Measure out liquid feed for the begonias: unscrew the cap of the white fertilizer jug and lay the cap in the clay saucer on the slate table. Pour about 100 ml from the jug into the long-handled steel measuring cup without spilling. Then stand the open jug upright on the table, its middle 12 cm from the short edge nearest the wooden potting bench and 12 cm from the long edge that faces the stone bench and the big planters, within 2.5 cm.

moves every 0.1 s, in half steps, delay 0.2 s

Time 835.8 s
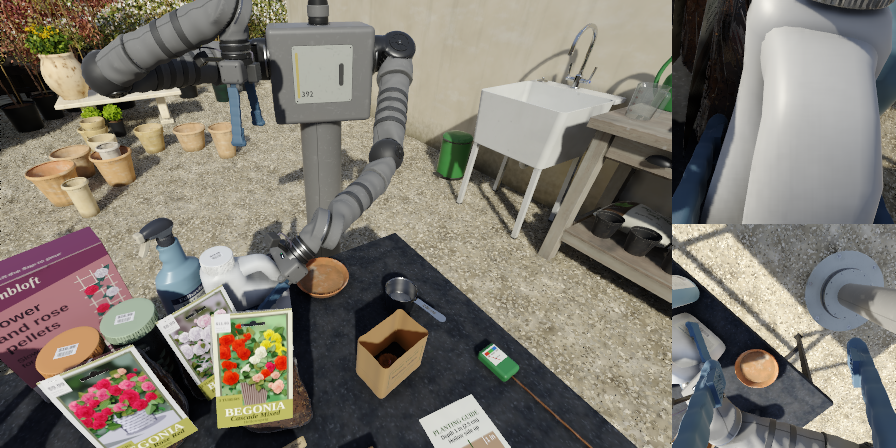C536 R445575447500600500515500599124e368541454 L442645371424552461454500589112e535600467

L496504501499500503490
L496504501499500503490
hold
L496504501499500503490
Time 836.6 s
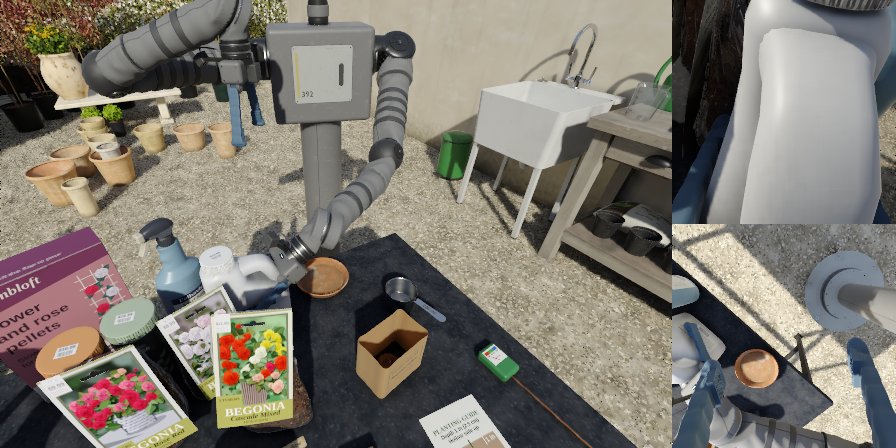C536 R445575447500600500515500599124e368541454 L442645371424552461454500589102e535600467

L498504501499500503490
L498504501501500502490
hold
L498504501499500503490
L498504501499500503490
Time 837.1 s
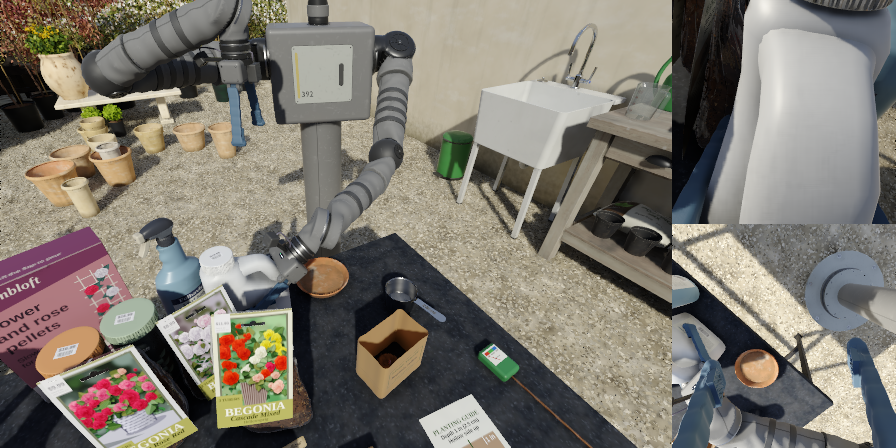C536 R445575447500600500515500599124e368541454 L442645371424552461454500589091e535600467

L498504501499500503490
hold
hold
hold
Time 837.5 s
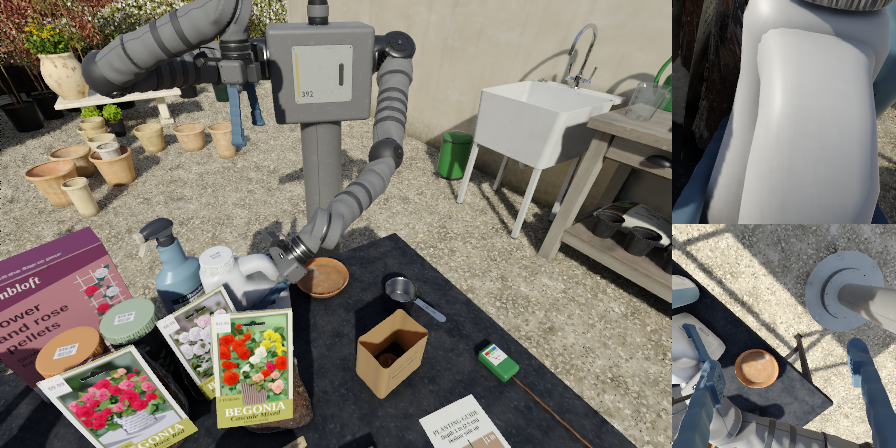C536 R445575447500600500515500599124e368541454 L442645371424552461454500589090e535600467

hold
L498500501
L498492501
L498480501
L498464501
L498444501
L499430498
L502428499e518490491
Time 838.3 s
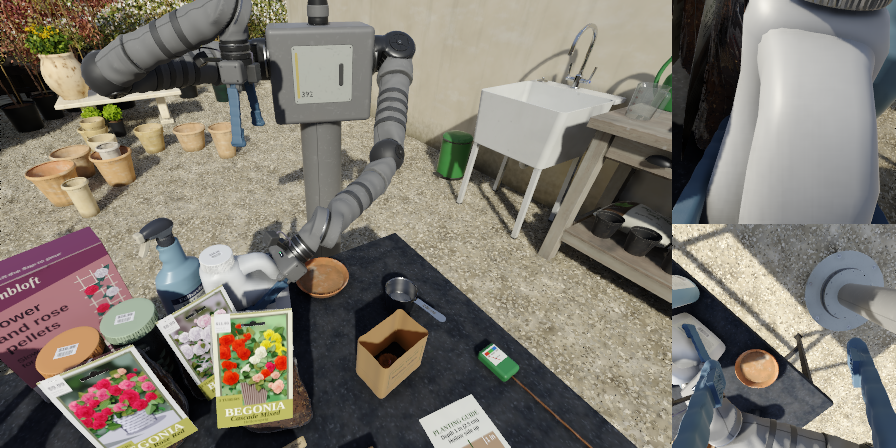C536 R445575446500600500515500599124e368541454 L442643371424552461454500589089e535600467

L502436499
L500448500
L500462500
hold
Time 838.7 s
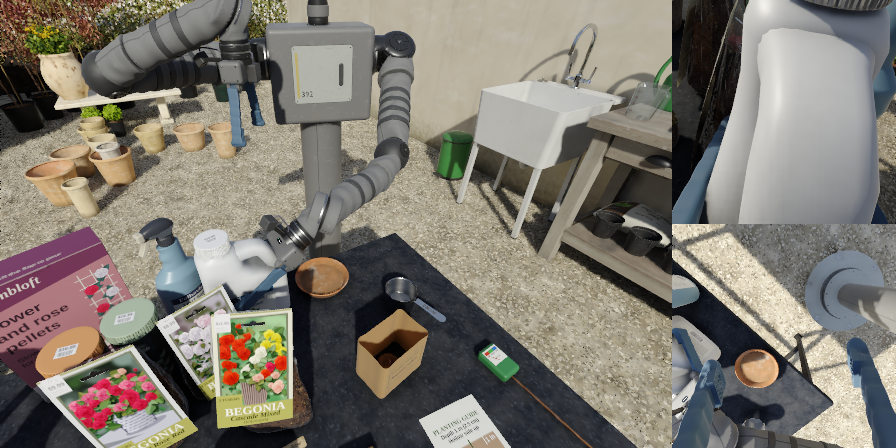C536 R445575446500600500515500599124e368541454 L442633371424552461454500589089e538599466

hold
hold
hold
R507500491500502500500 L510496503
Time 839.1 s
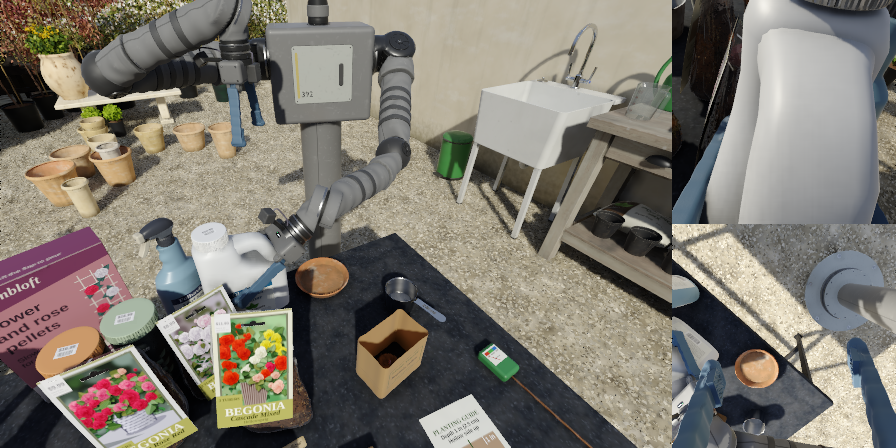C536 R445575446500600500515500599124e368541454 L441630371424552461454500589089e539598465

R516502479500506500500 L517496506
R532504454500510500500 L535496515
R549506431500516500500 L553496521
R566506407500520500500 L571496529
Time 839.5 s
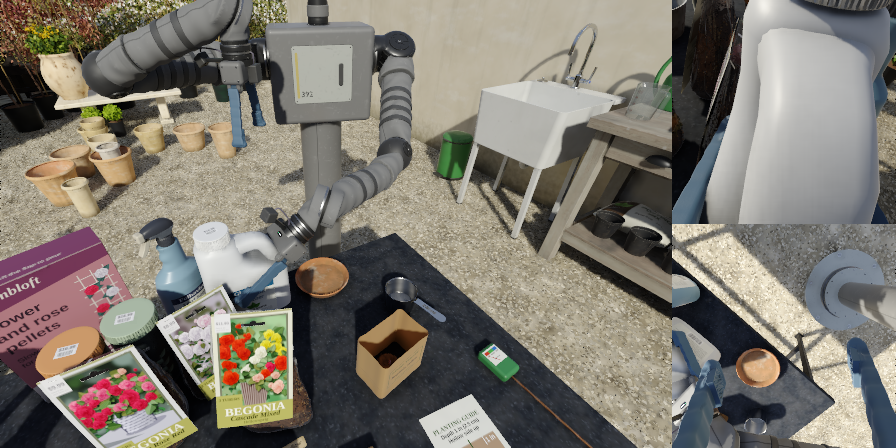C536 R446575445500600500516500599124e369541453 L443630372424552461454500589089e540598465

R579508392500524500500 L590498535
R584508381498526501500 L603498541
R588510376498528501500 L610496545
R588510374498528501500 L614496548
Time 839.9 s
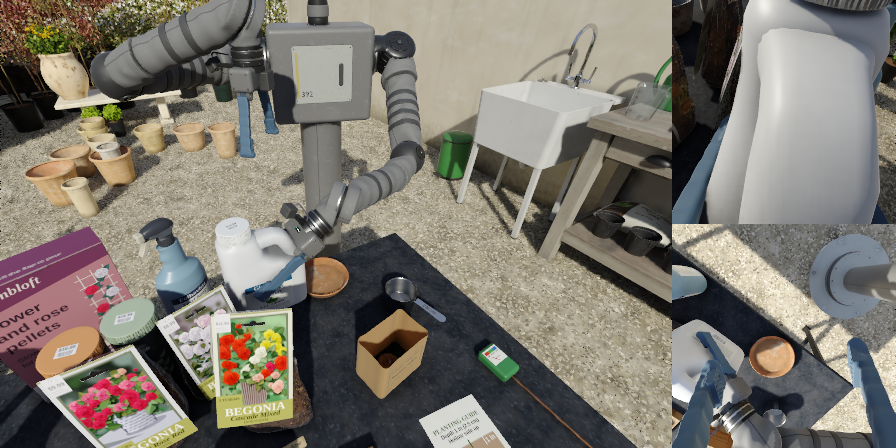C536 R456576431500600501526499596124e377541447 L453630376424552460454500589089e550602468

R590510373497528499500e603482456 L614496548e602524550
R590510373497528499500e607480460 L613496546
R588508374496528500500 L608496543
R582508382496526500500 L597496539
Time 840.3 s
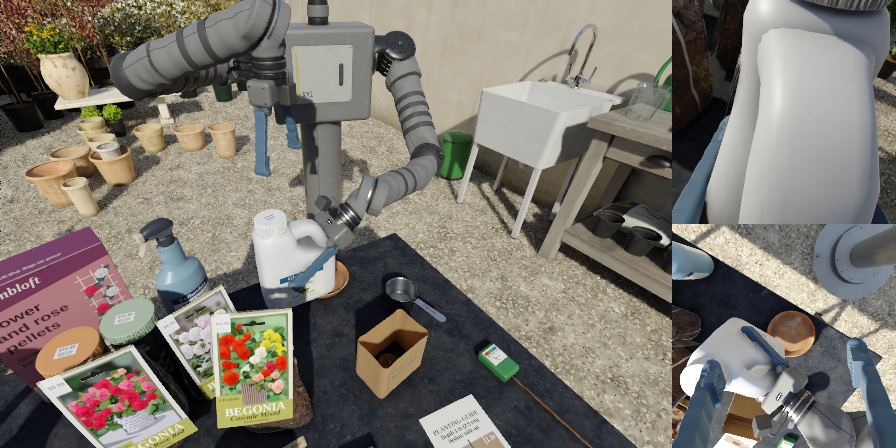C536 R469578412500600502540499592124e393539439 L470630383424552460454501589089e567607474

R574508394496524500500 L585496533
R557506417496518500500 L563496526
R542504442497514499500 L545496518
R524502466 L526498512
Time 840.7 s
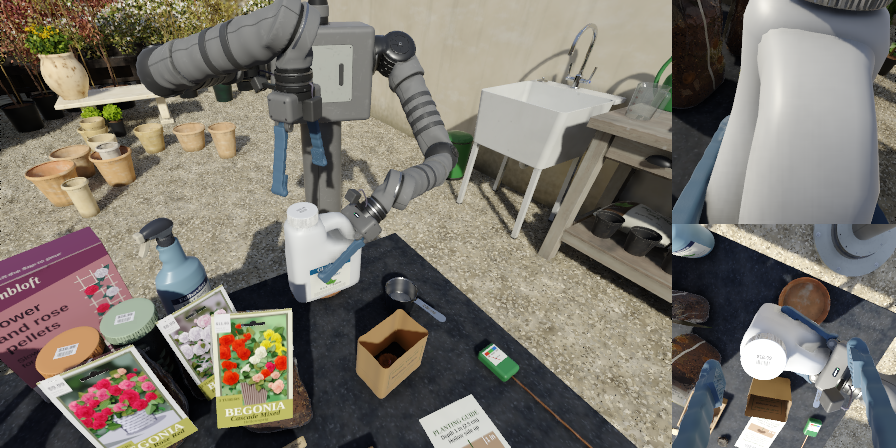C536 R480579396500600501551499586124e410536434 L483630388424552461454500589089e580609482

L513496506
hold
hold
hold
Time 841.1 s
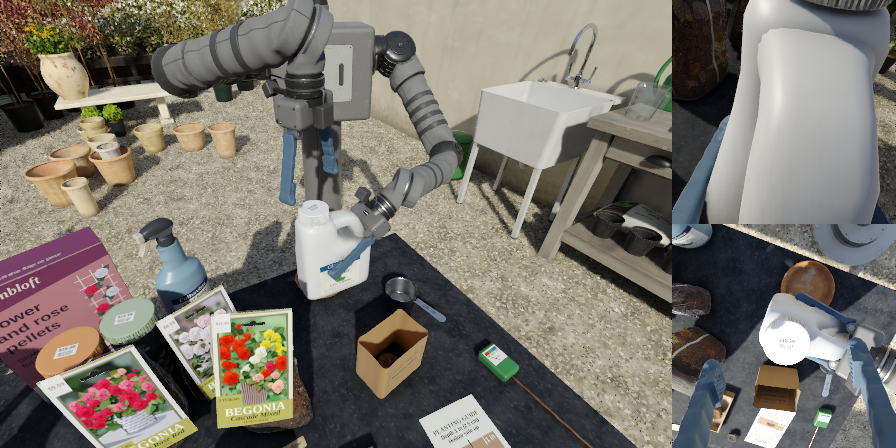C536 R485580389500600501556499583124e418536433 L489630390424552461454500589089e585609485

R502508499500500500464
R503518501
R503536501
R503552503
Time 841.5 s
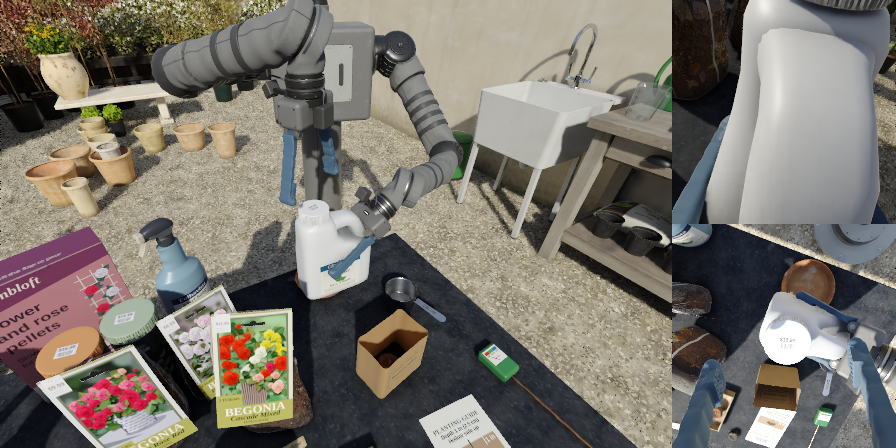C536 R486580389500600500556500583124e418536433 L489630390424552461454500589089e585609485

R501566502
R501572504
R503566501
R503554501
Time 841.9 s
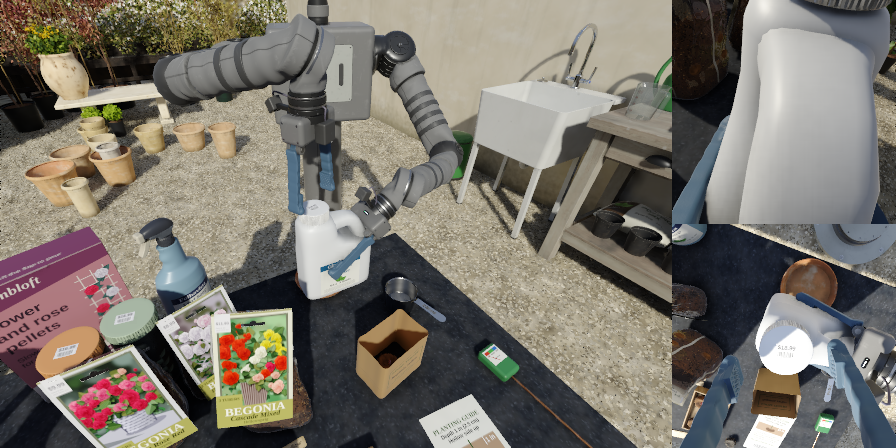C536 R486588389500600500556500583088e417540432 L489630390424552461454500589089e585609485

R503538501
R501526502
hold
hold
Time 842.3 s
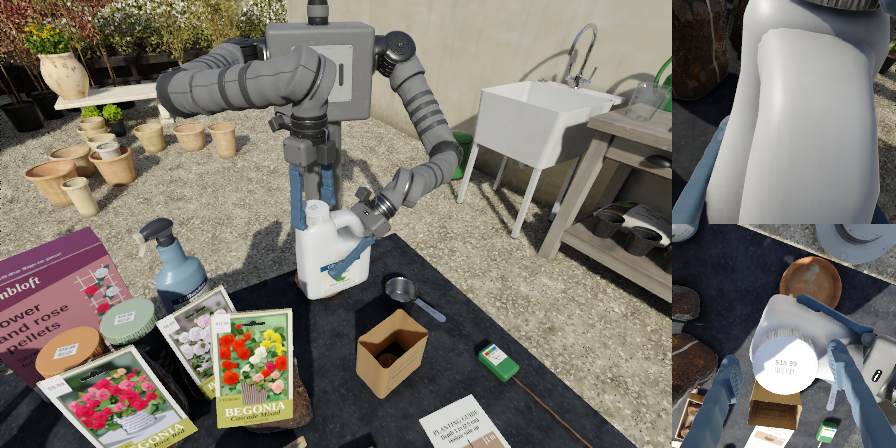C536 R486596389500600501556500583088e417546432 L489630390424552461454500589089e585609485

hold
hold
R500500500498500501460
R500500500498500501460
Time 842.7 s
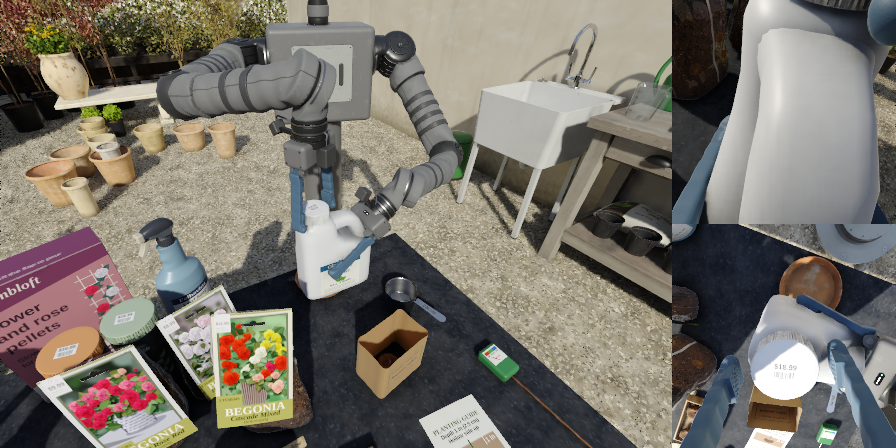C536 R486597389500600500556500583088e417548432 L489630390424552461454500589089e585609485

R500500500500500500460
R500500500500500500460
R499500498500500500460
R499500498500500500490
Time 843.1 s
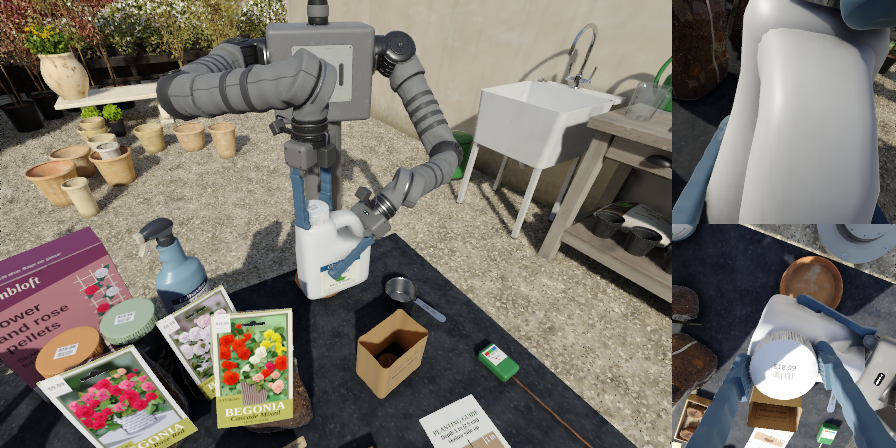C536 R486597389500600500556500583061e417548432 L489630390424552461454500589089e585609485

R500500500500500500490
R500500500500500500490
hold
hold
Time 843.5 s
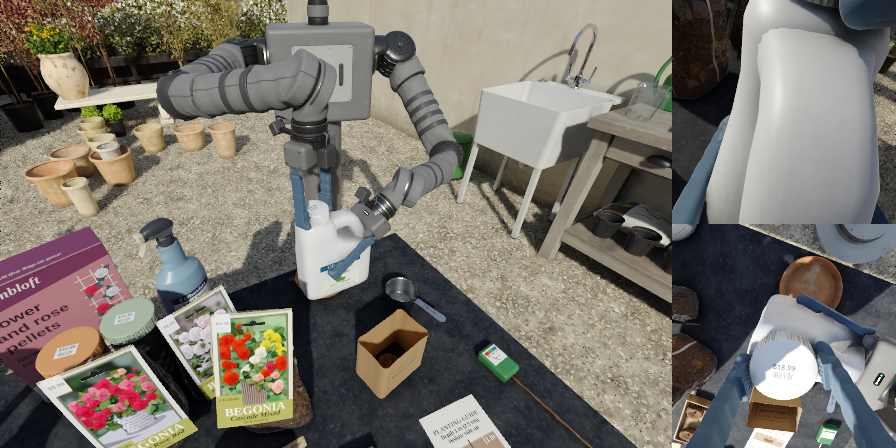C536 R486597389500600500556500583061e417548432 L489630390424552461454500589089e585608484

hold
hold
hold
R498498501500456500500
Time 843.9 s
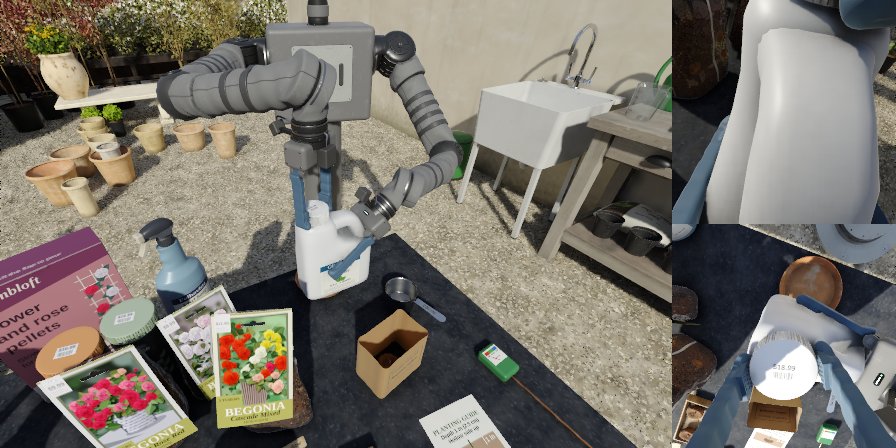C536 R486597389500600500556500583061e417548432 L489630390424552461454500589089e585608484

R500498500498410501500
R498498501498370501500
R500498500498350501500
R497498499500346500500
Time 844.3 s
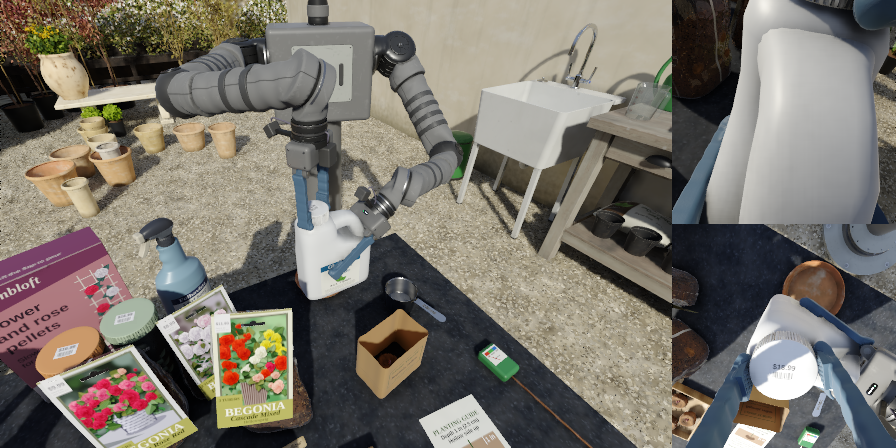C536 R486597389500600500536500593061e416547432 L489630390425552459453500588089e585609485

R497498499500346500500 L501496502
R499498498498346501500e496474501
R499498498497346499500
R499498498497346499500
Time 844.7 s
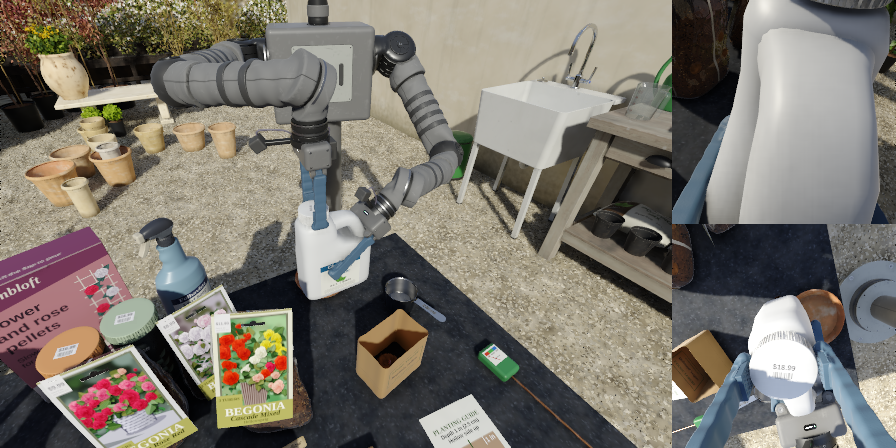C536 R486597389500600501467499594061e416541433 L489630390424552461454500589089e585608484

R499498498497346499500
R499498498497346499500
R499498498497346499500
R499498498497346499500
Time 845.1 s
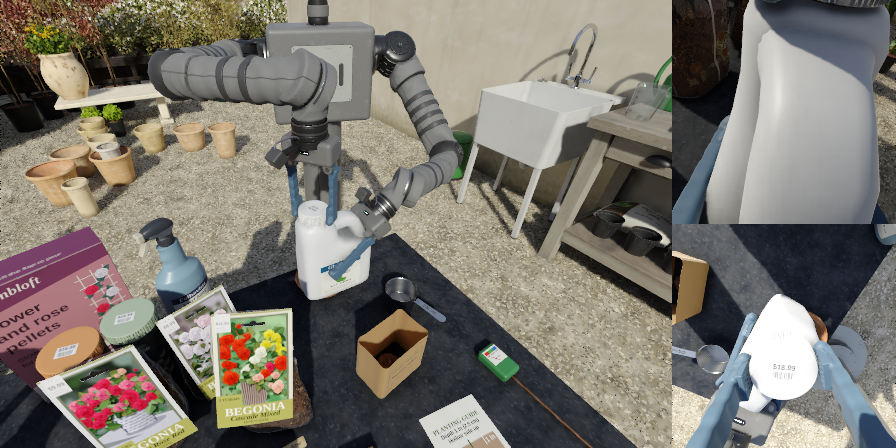C536 R486597389500600501405500532061e416537433 L489630390424552461454500589089e585608484

R499498498497346499500
R499498498499348498500
R501498497500348500500
R502498499500346500500
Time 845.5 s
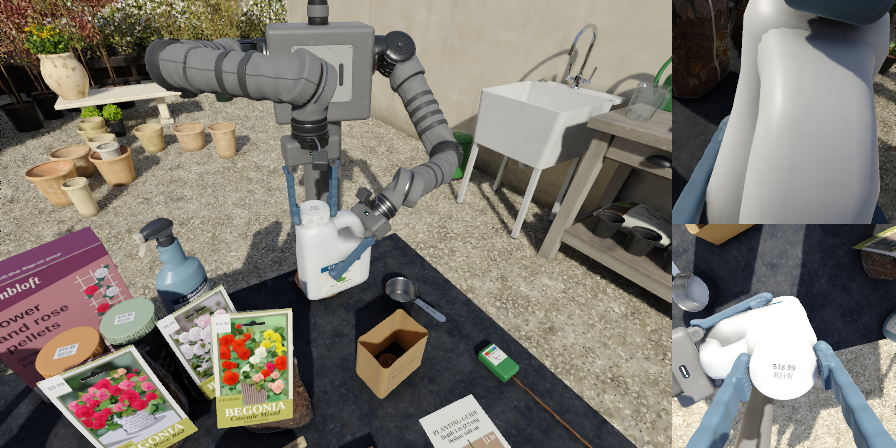C536 R486597389500600500411500454061e415533433 L489630390424552461454499589089e585608484

R502498499500346500500
R500498500499346498500e501486502
R500498500500346500500e501488502
R500498500500346500500
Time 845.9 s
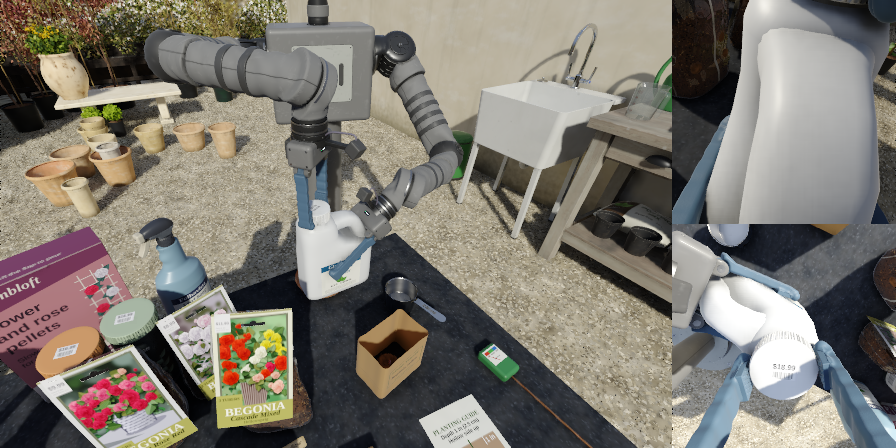C536 R486597389500600500472500404061e416529434 L489630390424552461454499589089e585609485

R502498499500346500500
R502498499500346500500
R502498499500346500500
R500498500499346498500
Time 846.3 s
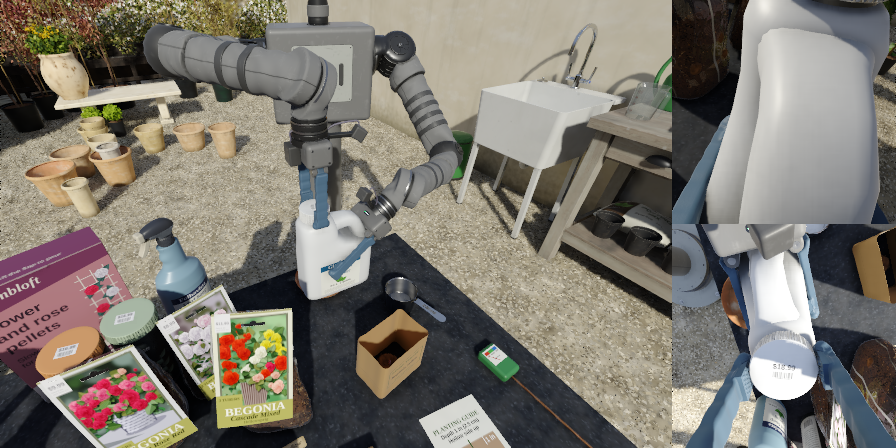C536 R486597389500600500550500413061e416527434 L489630390424551461454500589089e585609485

R501498502499354498500
R501500502497390499500
hold
hold
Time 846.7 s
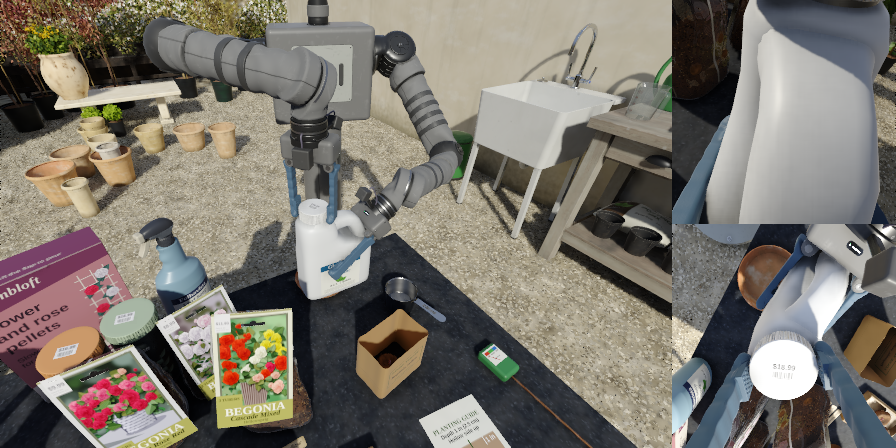C536 R486597389500600501597500474061e417525435 L489630390424552461454500589089e585609485

R500500500500490500500
hold
hold
hold
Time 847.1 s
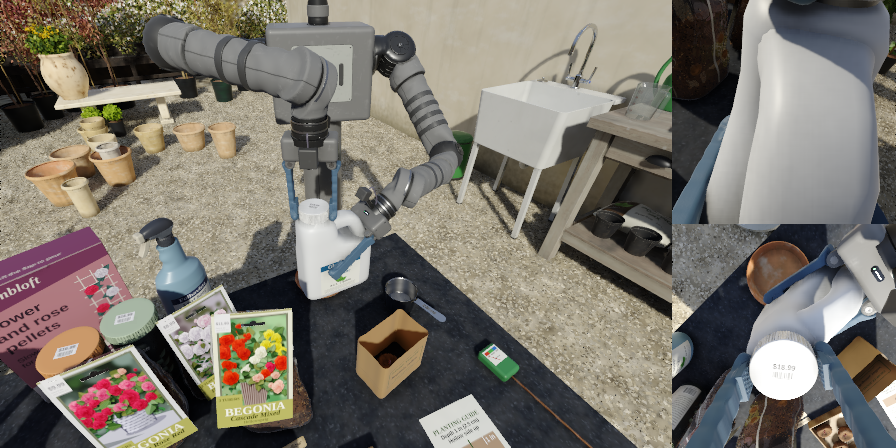C536 R486597389500600500600500493061e417524435 L489630390424552461454500589089e585609485

R500500500500500500516
hold
hold
hold
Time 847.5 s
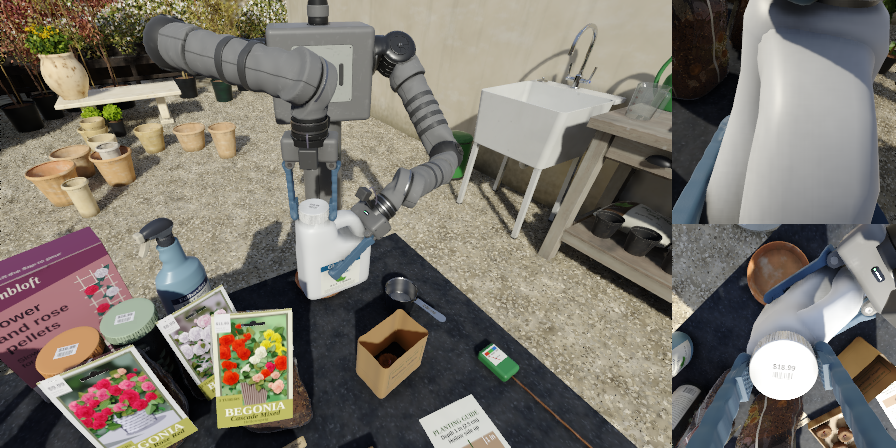C536 R486597389500600500600500494061e417524435 L489630390424552461454500589089e585609485

hold
hold
R500500500500506500500
R500500500500540500500
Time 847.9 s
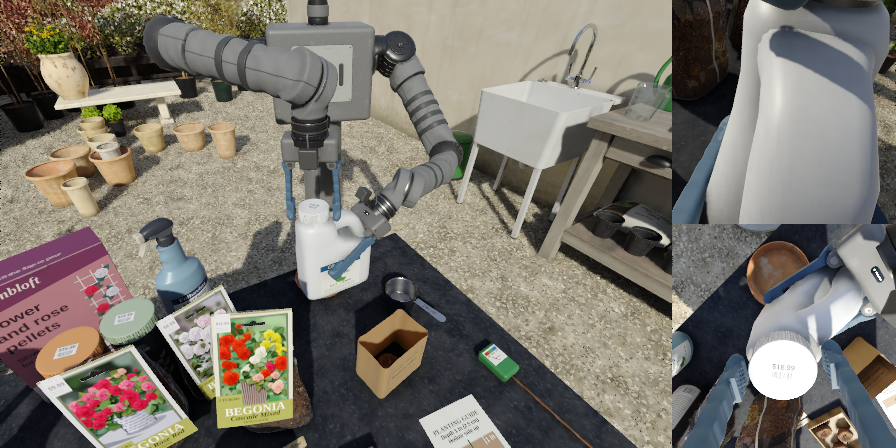C536 R486597389500600500600500494077e417524435 L489630390424552461454500589089e585609485

R500498500500580500500
R500498500500614500500
R500498500500632500500
R501500502500638500500
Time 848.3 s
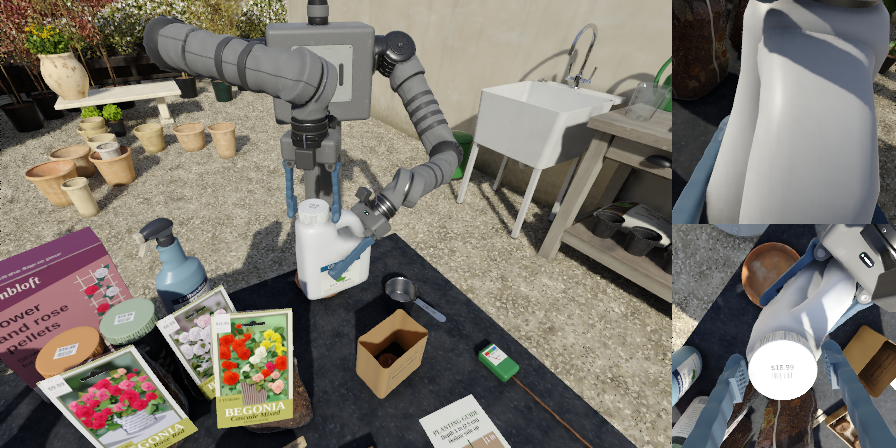C536 R486597389500600500596500471077e417524435 L489630390424552461454500589089e585609485

R501500502500640500500e494520496
R501500502500640500500
R500500500500640500500
R500500500498640501500
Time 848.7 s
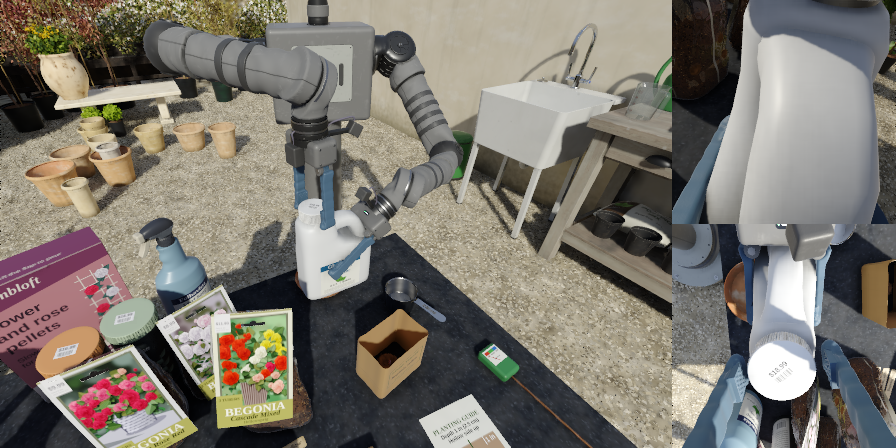C536 R486596389500600500561500421077e417526435 L489630390424552461454500589089e585609485

R500500500500640500500
R500500500500640500500
R500500500500640500500
R500500500500640500500
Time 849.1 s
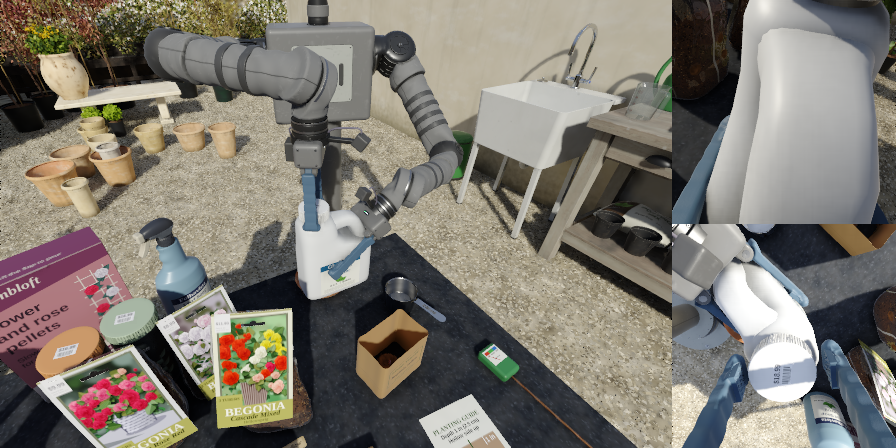C536 R486597389500600500483500402077e416529434 L489630390424552461454500589089e585609485

R498500501500640500500
R498500501500640500500
R498500501500634500500
R500500500500598500500e499520496
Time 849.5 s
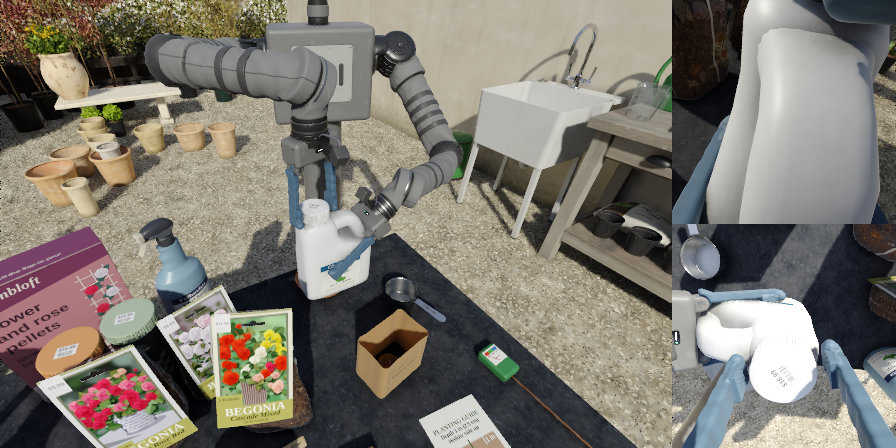C536 R486596389500600500421500439077e416531434 L489630390424552461454500589089e585609485

R501500502500558500500
hold
hold
hold
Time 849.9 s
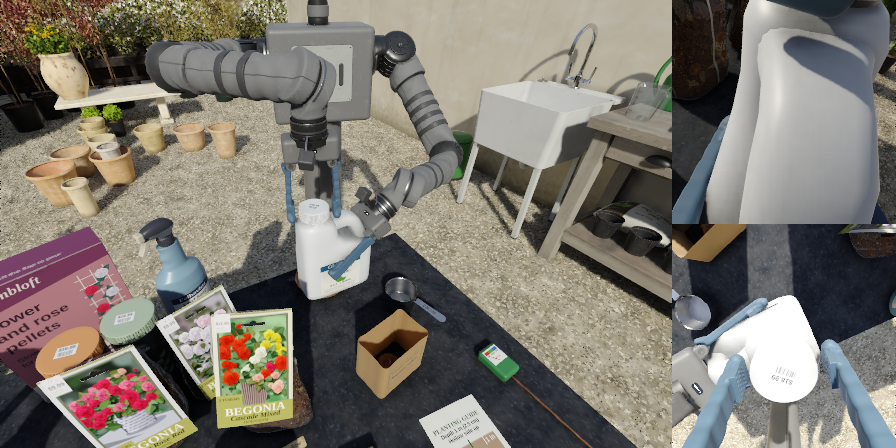C536 R486597389500600500401501485077e415534433 L489630390424552461454500589089e585609485

R500500500
R500500500500500500460
R500500500500500500460
R500500500500500500460
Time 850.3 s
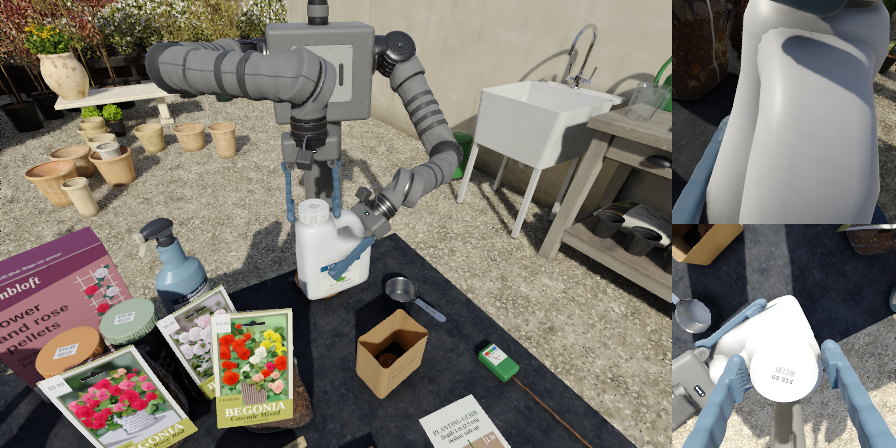C536 R486596389500600500401500487077e415534433 L489630390424552461454500589089e585609485

hold
hold
R500500500500500500460
R501500502500500500490
